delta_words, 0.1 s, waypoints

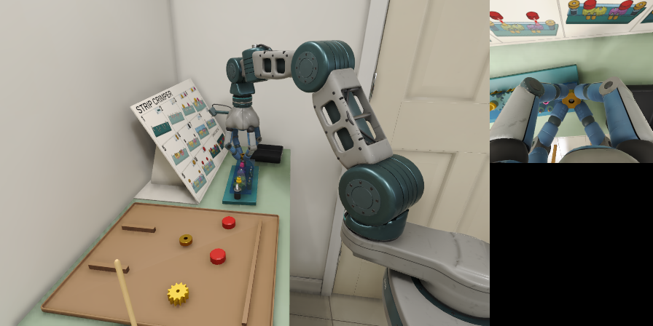R -7 368 824, 1 100 0, 86 0 51, 20, tips 0 -19 156, 20 0 156, 0 20 157, -20 0 156. Base. Camera 1232, 0 44 90, 100 0 0

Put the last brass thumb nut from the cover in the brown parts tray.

R up 1 ccw 29 close 14t500511495i483500491m500481490r518500491 B501500500
